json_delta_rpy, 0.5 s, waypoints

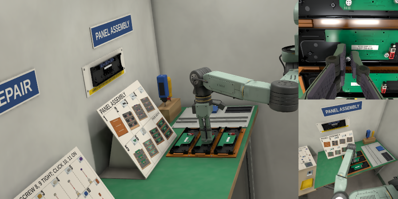R 560 231 40, 0 0 -100, 13 -99 0, 8. Base. Camera -59 1842 694, 45 -85 -27, -89 -44 -13

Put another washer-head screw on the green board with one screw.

{"arm": {"position": {"x": 0.0, "y": 0.0, "z": -6.3}, "rotation": {"roll": -0.5, "pitch": -0.6, "yaw": 0.0}, "grip": 0.05}, "base": {"forward": 0.1, "left": 0.0, "turn_left": 0.0}}
